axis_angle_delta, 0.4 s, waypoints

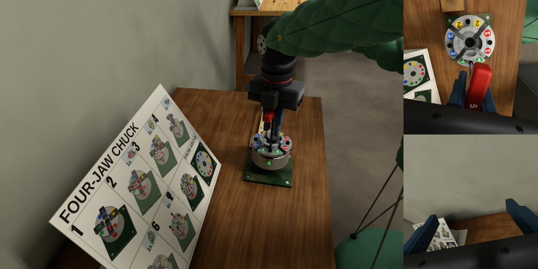R 551 -457 1307, 94 16 -30, 4 -93 -37, 110. L 582 -7 1002, 0 0 -100, -85 53 0, 15. Camera 712 543 1416, 6 -79 -61, -100 -2 -8

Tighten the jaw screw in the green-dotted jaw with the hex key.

right position: 0.1 0.1 0.0; rotation: -0.73 -0.69 0.01 0.1
left position: 0.0 0.2 -0.1; rotation: 0.00 0.01 1.00 16.5; gripper: 0.0
